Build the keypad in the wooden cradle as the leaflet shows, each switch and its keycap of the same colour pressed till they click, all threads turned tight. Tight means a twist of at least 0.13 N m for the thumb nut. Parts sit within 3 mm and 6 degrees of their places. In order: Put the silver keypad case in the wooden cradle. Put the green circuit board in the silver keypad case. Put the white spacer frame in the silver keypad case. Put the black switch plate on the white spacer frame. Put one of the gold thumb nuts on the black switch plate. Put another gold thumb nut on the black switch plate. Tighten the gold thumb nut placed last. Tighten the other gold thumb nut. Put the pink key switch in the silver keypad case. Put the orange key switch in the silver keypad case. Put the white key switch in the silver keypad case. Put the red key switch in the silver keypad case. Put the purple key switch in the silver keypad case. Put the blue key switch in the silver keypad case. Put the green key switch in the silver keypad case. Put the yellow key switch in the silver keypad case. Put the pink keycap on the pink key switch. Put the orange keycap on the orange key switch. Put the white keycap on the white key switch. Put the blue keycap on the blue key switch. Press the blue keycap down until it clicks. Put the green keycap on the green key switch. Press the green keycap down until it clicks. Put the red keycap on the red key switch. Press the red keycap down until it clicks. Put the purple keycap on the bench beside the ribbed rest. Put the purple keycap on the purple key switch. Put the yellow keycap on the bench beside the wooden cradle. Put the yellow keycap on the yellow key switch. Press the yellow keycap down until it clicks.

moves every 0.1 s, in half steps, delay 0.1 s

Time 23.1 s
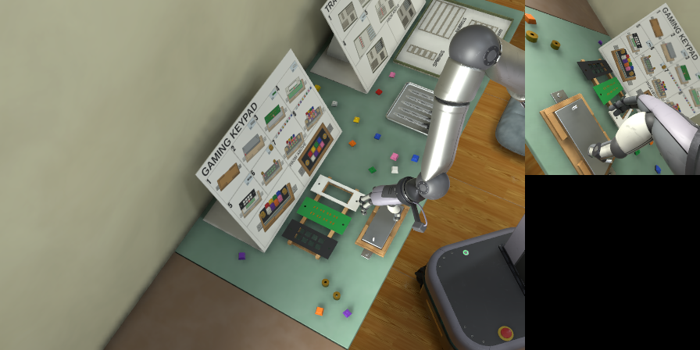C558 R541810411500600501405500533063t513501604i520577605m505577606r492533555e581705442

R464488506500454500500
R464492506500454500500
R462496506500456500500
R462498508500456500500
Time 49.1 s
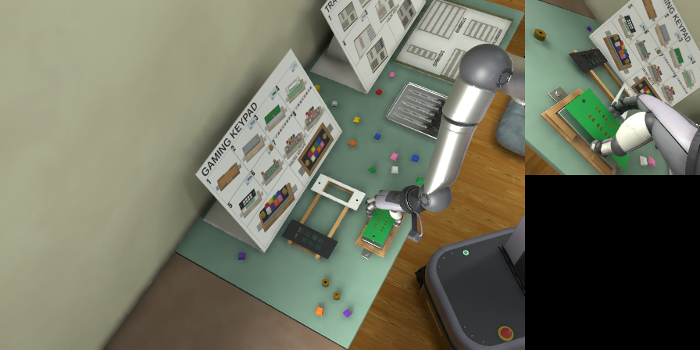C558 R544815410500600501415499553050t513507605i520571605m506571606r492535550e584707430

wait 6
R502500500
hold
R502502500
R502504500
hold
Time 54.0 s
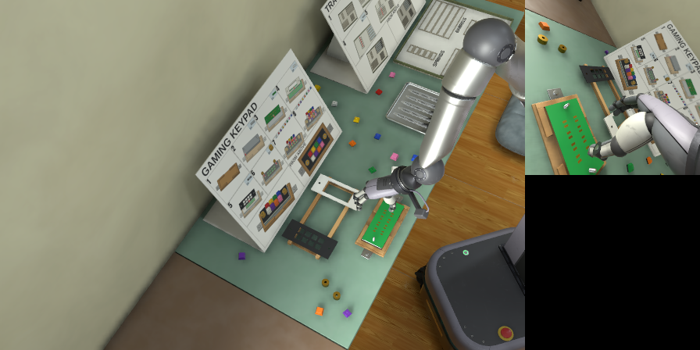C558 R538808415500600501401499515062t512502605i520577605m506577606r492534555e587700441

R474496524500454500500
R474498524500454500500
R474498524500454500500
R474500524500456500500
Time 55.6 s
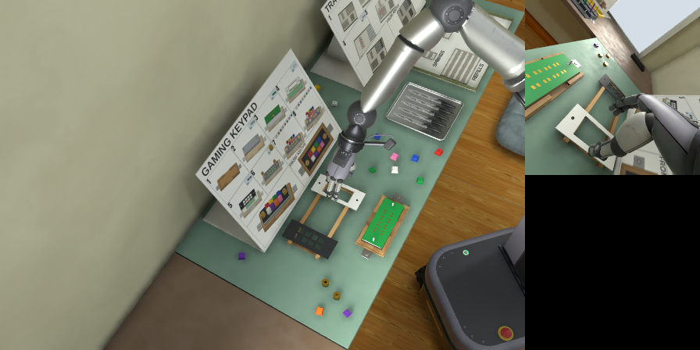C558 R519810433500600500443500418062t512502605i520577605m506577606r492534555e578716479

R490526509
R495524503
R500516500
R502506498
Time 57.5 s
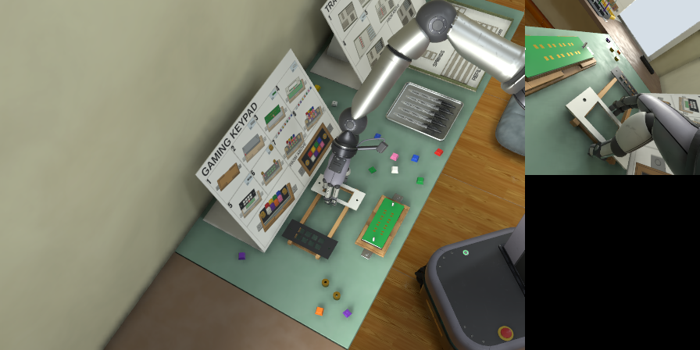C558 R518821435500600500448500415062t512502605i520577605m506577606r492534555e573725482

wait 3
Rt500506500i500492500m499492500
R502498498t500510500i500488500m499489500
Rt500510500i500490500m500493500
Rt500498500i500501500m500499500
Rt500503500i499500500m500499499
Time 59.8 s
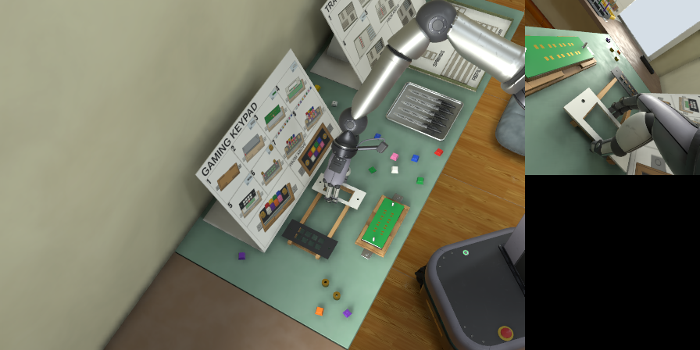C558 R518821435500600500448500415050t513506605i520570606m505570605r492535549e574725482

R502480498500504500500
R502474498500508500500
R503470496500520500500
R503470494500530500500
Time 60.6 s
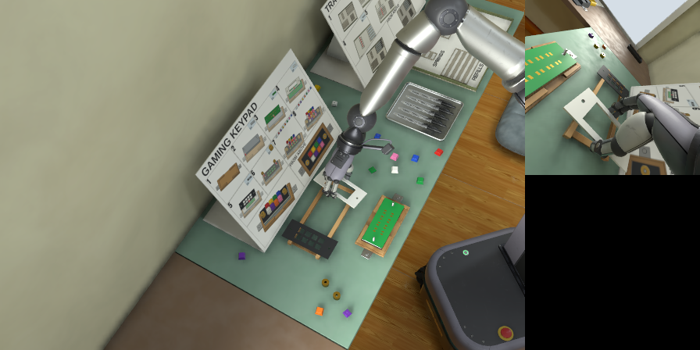C558 R519813433500600500427500431050t513506605i520570606m505570605r492535549e578714477

R519482481502546500500
R520486479502546500500
R520488479500544500500e510470451
R522490477500544500500
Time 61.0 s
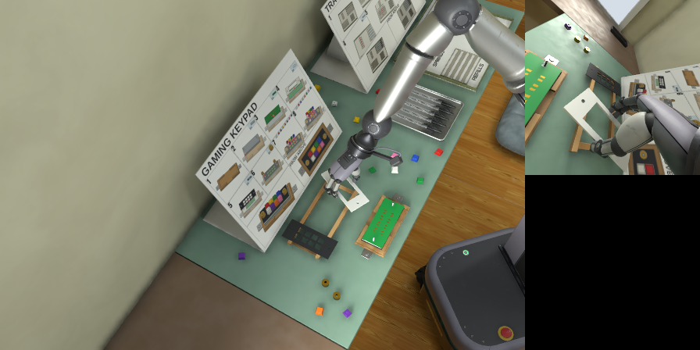C558 R522810430500600500411500454050t513506605i520570606m505570605r492535549e580707467

R522494477500544500500
R522496475502544500500
R522498475502544500500
R522498475500546500500
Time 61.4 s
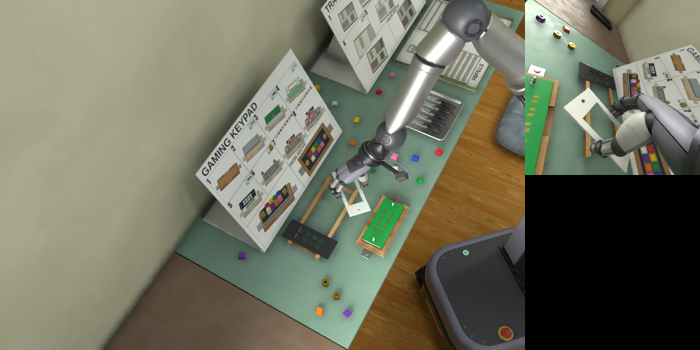C558 R525809427500600500402500480050t513506605i520570606m505570605r492535549e582703456

R524498478500546500500e514488431
R522498477500544500500e516492432
R522498477500544500500
R522498475500544500500
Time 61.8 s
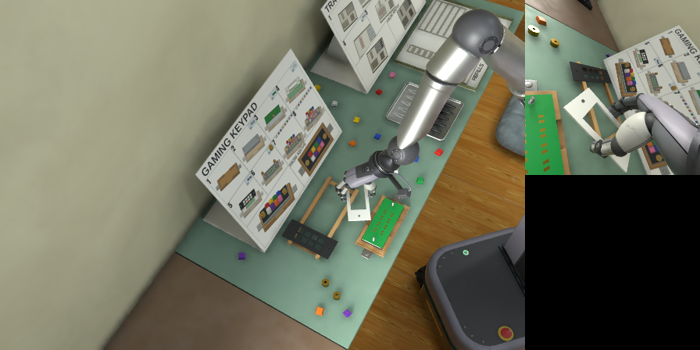C558 R529809423500600500400500508050t513506605i520570606m505570605r492535549e584701444

R522498475502544500500
R522500475502544500500
R522502477500542500500
R520504479500540500500
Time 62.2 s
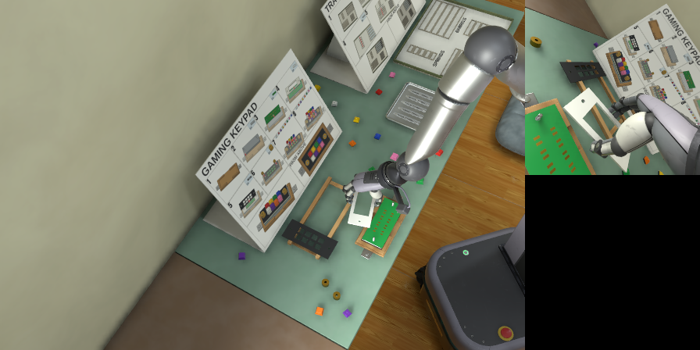C558 R533809419500600500406500534050t513506605i520570606m505570605r492535549e587702434

R519504481500532500500
R519506481500524500500
R517510485
R512514488500506500500
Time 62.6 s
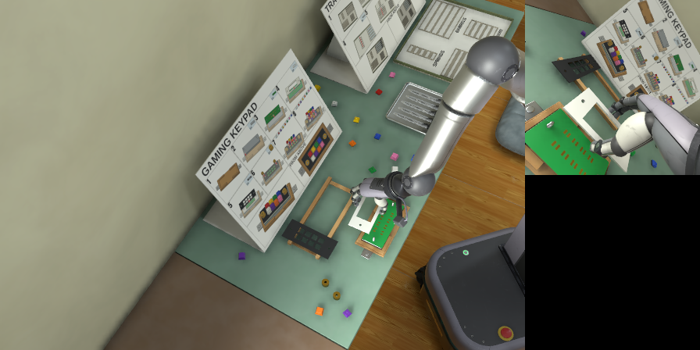C558 R536810415500600500414500551050t513506605i520570606m505570605r492535549e587703431

hold
hold
R502500498
hold
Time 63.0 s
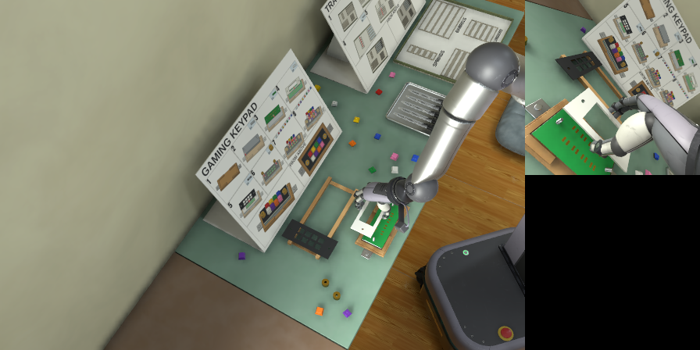C558 R537812414500600500415500553050t513506605i520570606m505570605r492535549e587704429

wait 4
R511500494
R525502486
R534506479
R538510478e504502490
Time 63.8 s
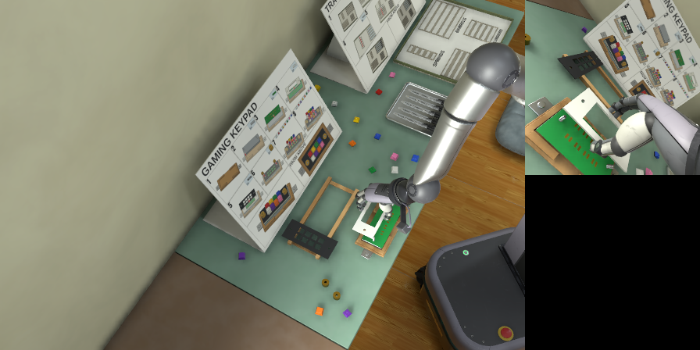C558 R539812413500600500415500553050t513506605i520570606m505570605r492535549e588704428

R529512483e492508499
R516514491e485510506
hold
hold
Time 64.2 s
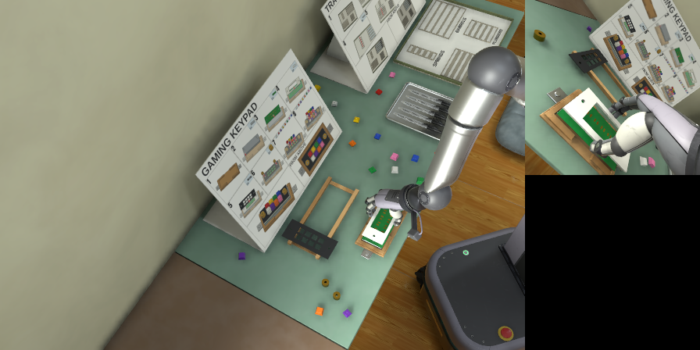C558 R544814410500600500415500553050t513506605i520570606m505570605r492535549e587705427

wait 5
R500500500
hold
R500502500
R502502500
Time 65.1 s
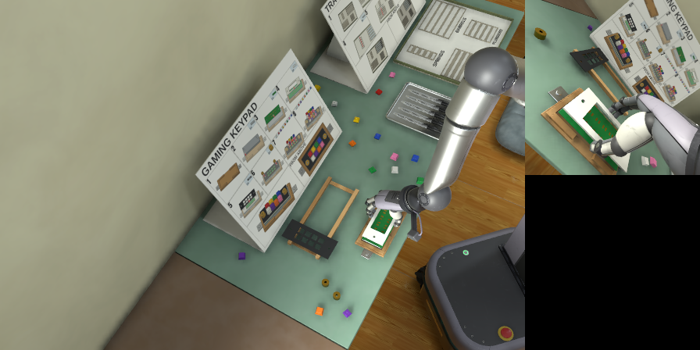C558 R544815410500600500415500553050t513506605i520570606m505570605r492535549e586706428

R502504498
R502504498
hold
hold
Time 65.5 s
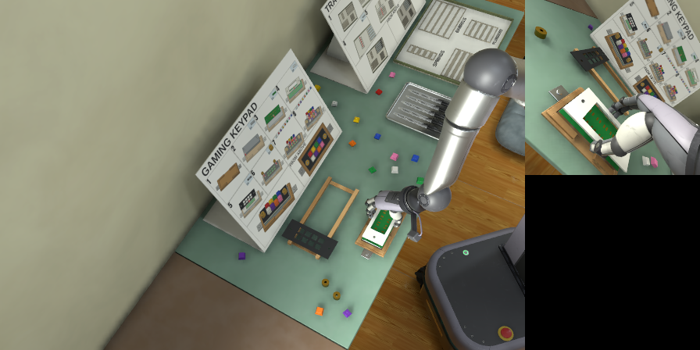C558 R544816410500600500415500553050t513506605i520570606m505570605r492535549e586706427

hold
R500502500
R500504500
R500508500
R502510500
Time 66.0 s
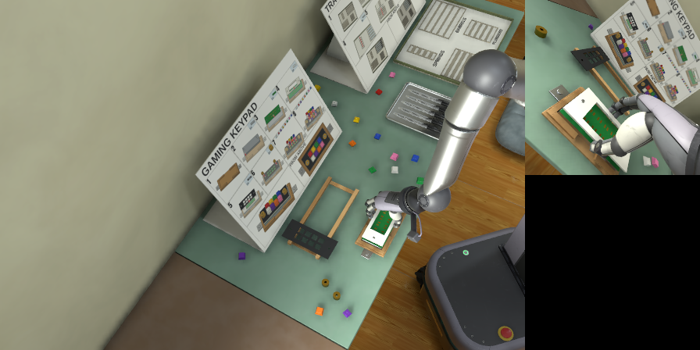C558 R544816410500600500415500553050t513506605i520570606m505570605r492535549e585707427

R502510500
R502508498
R500506498
R502504498
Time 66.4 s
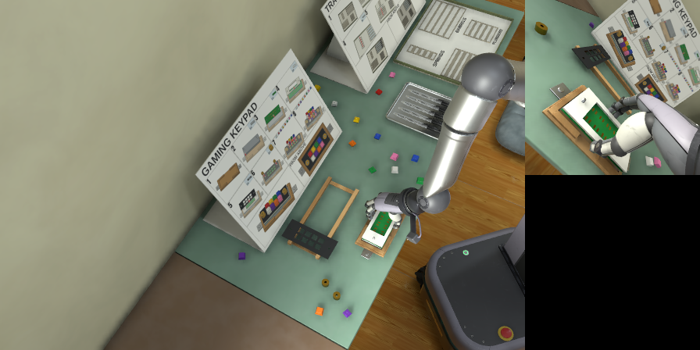C558 R544818410500600500415500553050t513506605i520570606m505570605r492535549e584708426

R502502500
hold
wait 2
Rt500503500i500499500m500498500
R500498498t500499500i500500501m500499500
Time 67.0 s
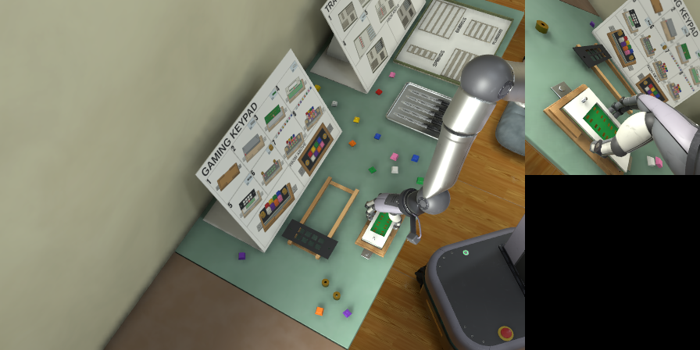C558 R544819410500600500415500553051t513506605i520570606m505570606r492535549e584708426

R500496498t500498500i500502500m500502500
Rt500497500i500503500m500503500
R502492500t500496500i500504499m500505500
R502490500t500497500i500505500m500506500r500500501
R502482500t500499500i500504500r500499504
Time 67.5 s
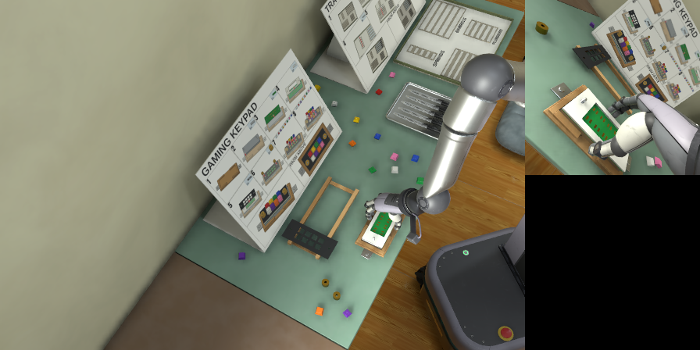C558 R544818410500600500415500553060t513502605i520574606m505575606r492535549e585708426

R500476498r500499505
R500470500r500499505
R500470500
R502468500t500499500
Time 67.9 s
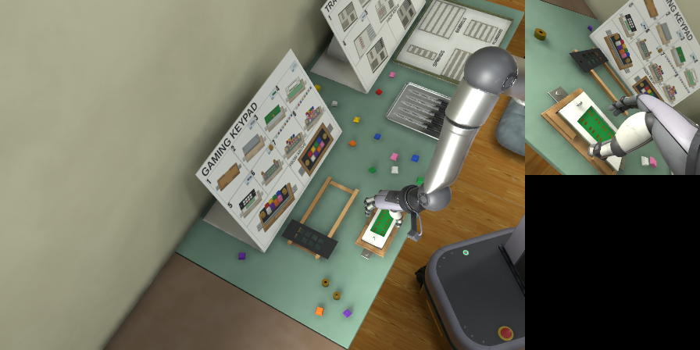C558 R544814410500600500415500553062t512502605i520577606m505577606r492534554e586706428

R502468498
R502472498
R500480500
R500488500
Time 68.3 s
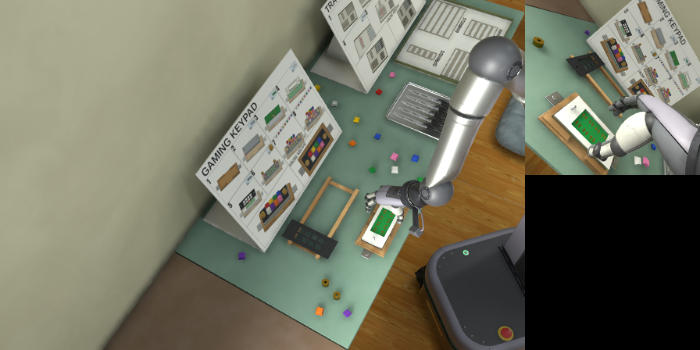C558 R544809410500600500415500552063t512501605i520577606m505577606r492534555e588702431

hold
hold
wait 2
Rt500499500i499502500m499495499
Rt500495500i497506500m499481492
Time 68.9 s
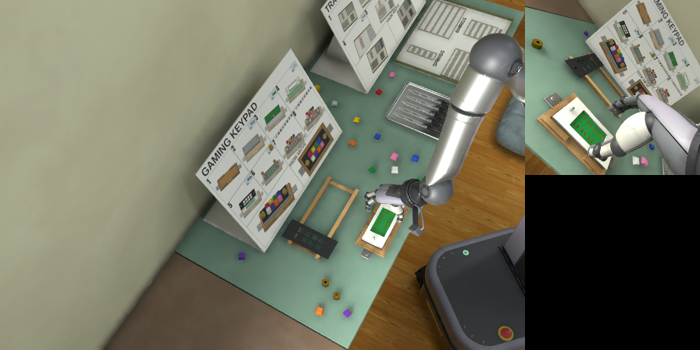C558 R544808410500600500415500553063t512501605i520577606m505576605r492534555e588702432

Rt500491499i494510499m499464475
Rt500490498i494510498m500467463
Rm501481470
hold
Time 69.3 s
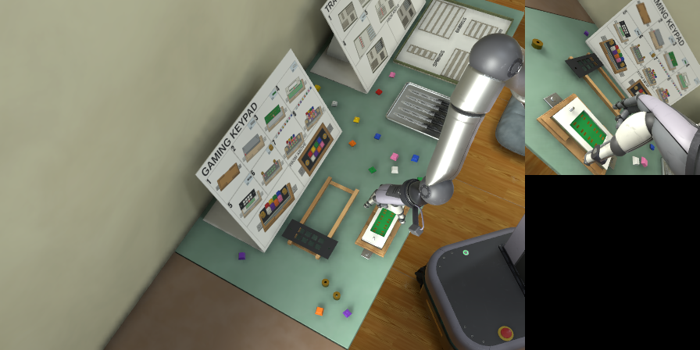C558 R544808410500600500415500553059t512491603i513589604m505538570r492534555e588702432

Rm501498494
Rm500499495
R500500500t501506501i500496501
R488500498500498500500t501511499i500490499
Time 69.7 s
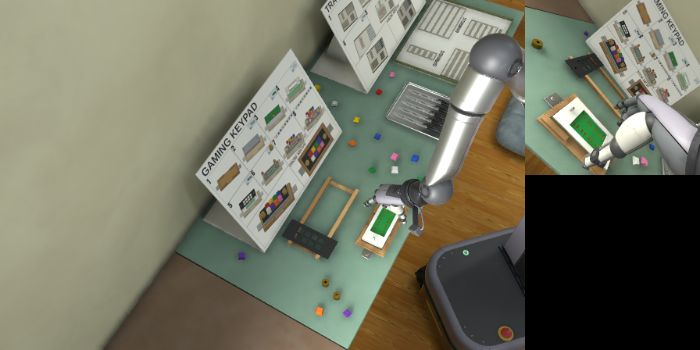C558 R544808410500600500415500553058t512491603i513588604m505536563r492534555e588702432

R475500494500494500500t500513494i499489496
R465498492500482500500t500507495i500493495
R461498491500470500500t500503495i500496494
R461498493500462500500t500502499i500499500e492502513
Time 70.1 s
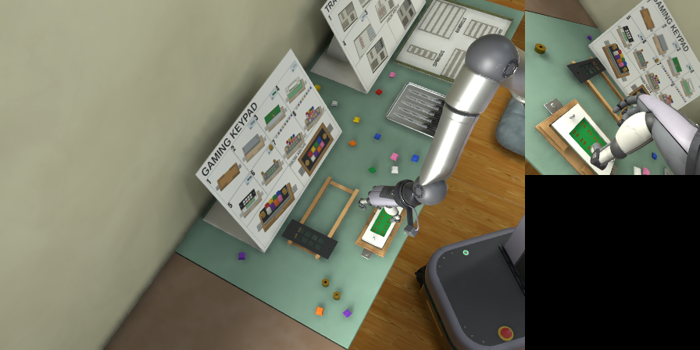C558 R539808409500600500412500547041t513503599i513576600m505536562r492534555e587703433

R461498493500458500500t500506498i500495500m500500498r500500499e491502515
R459498491500456500500t500502499i500499500m500501500r500500501
R459500491500454500500t499503499i500496499m500500499r500500499
R459500491500454500500t500503500i500497499m500500497r500500498
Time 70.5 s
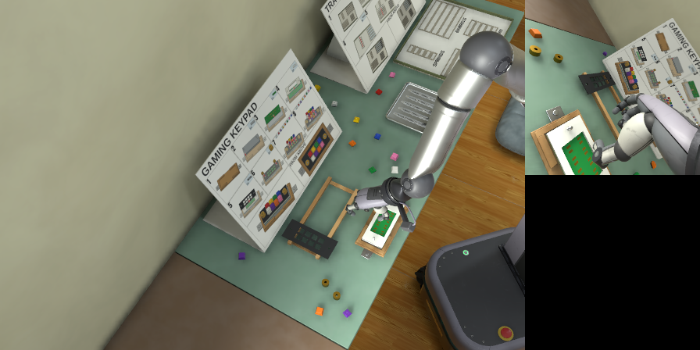C558 R532808408501600500403501523035t513507597i513573599m505537561r492533555e585703436

R459500493500454500500t500503500m500500497
R459498491498454500500m500500497r500500498
R457498491500454502500m500500497r500500498
R459498491500454502500r500500498
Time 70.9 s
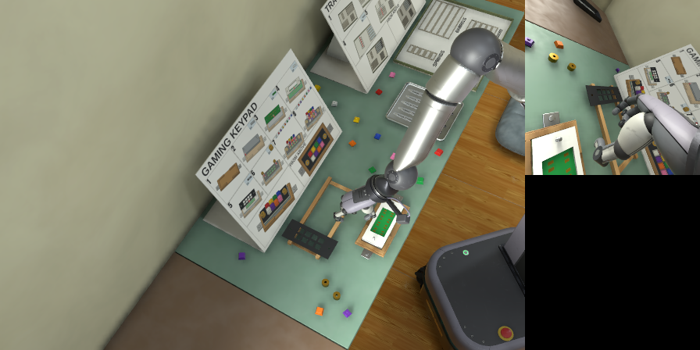C558 R524808407501600500400501495031t513510597i513570599m505537558r492534552e582705440

R459498493500454502500m500500497r500500498
R459496491498456500500r500500498
R459498491500456500500m500501498r500501498
R459498489500454500500
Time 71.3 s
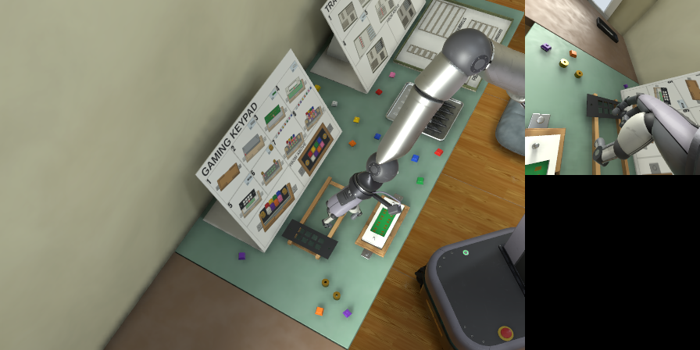C558 R516808405501600500407501464031t513510597i513570599m505537554r492534550e578708441

R459498491500454502500r500501499
R459498491500454500500r500501499
R459500493500456500500
R459502491500454500500
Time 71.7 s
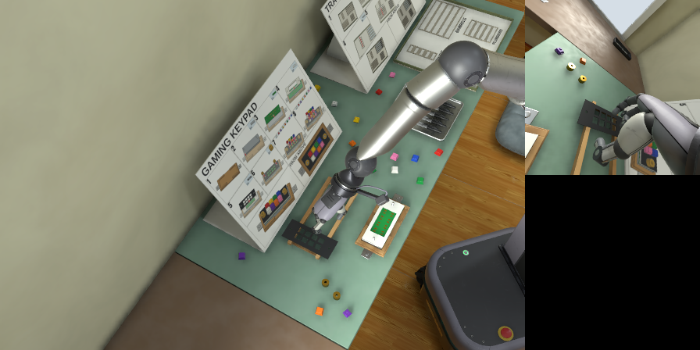C558 R508808404500600500421501439031t513510597i513570599m505538554r492535548e576713437

R461506491500456502500
R463512492500458502500
R468516495500462500500
R474524496500470500500
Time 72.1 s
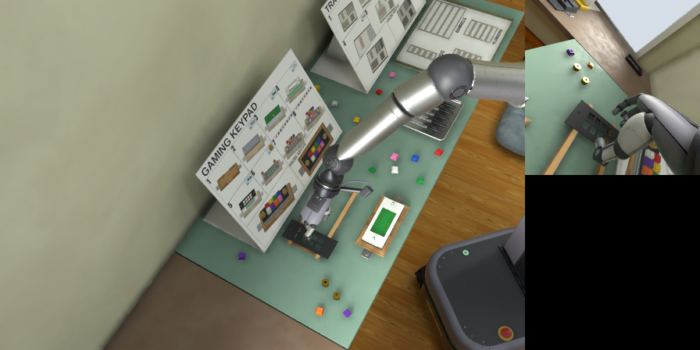C558 R502810403500600500437500422031t513510597i513570599m505538554r492535548e571719438

R483530495498478500500
R490532496
R496528497
hold
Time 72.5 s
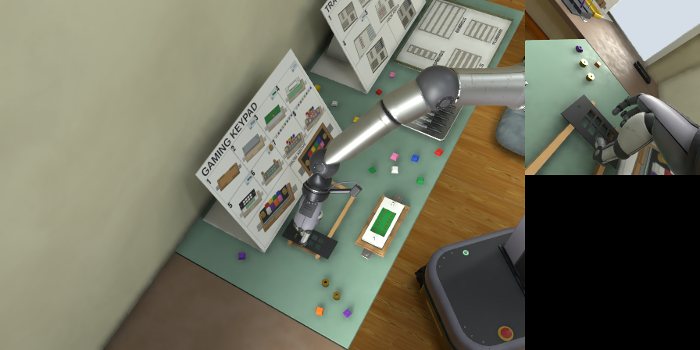C558 R498816402501600500447500415031t513510597i513570599m505538554r492535548e567729439

R502506498
hold
hold
hold
hold
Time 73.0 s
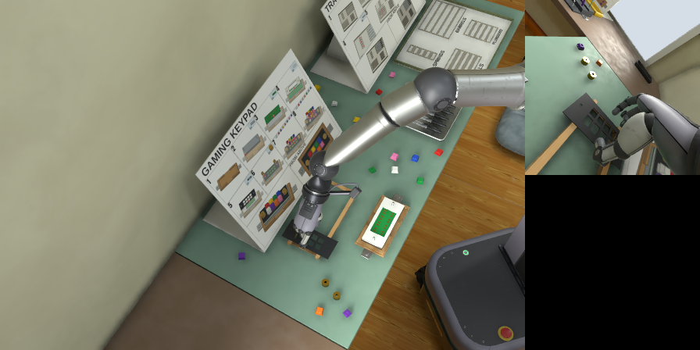C558 R498817402500600500447500415031t513510597i513570599m505538554r492535548e566730439

hold
R502510500
R502524500
R502530498
R500524498
R500516498
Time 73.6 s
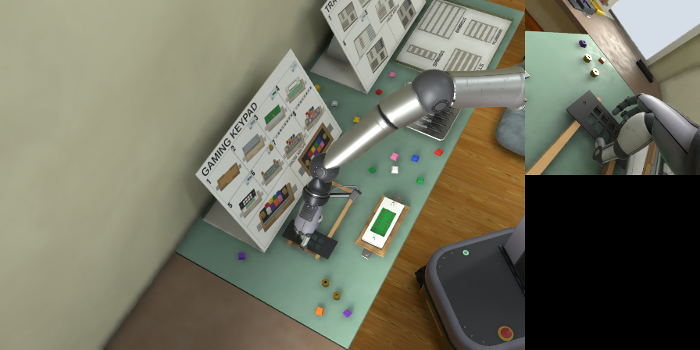C558 R498821402500600500447500415031t513510597i513570599m505538554r492535548e565733439

R502510500
R502510500502500500500t500500499e501506492
hold
Ri500499500
